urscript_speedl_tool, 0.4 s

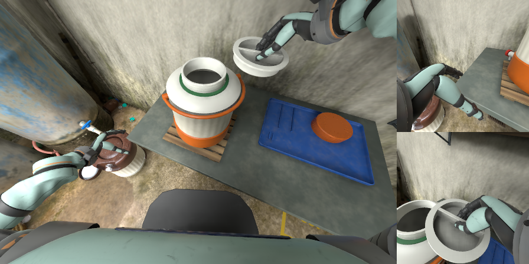R 146 183 322, -52 84 12, 16 -4 99, 3, tips 13 31 104, 19 46 104, 4 46 105. L -289 461 225, 63 72 30, 43 0 -90, 81, tips 13 11 103, 18 -88 104, 3 -90 105. Base. Camera 1340, -1 87 50, 100 1 0

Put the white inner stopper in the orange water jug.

speedl(in_tool([0.162, 0.017, 0.144, 0.25, -0.11, -0.34]), a=5) # right
rq_move(255) # right
set_thumb([0.003, 0.001, 0.000]) # right
set_index([0.000, 0.000, 0.000]) # right
set_middle([0.000, 0.000, 0.000]) # right
speedl(in_tool([-0.001, -0.001, -0.001, 0.00, 0.00, 0.00]), a=5) # left
rq_move(0) # left
set_thumb([0.000, 0.000, 0.000]) # left
set_index([0.000, 0.000, 0.000]) # left
set_middle([0.000, 0.000, 0.000]) # left
set_base([0.000, 0.000, 0.000])
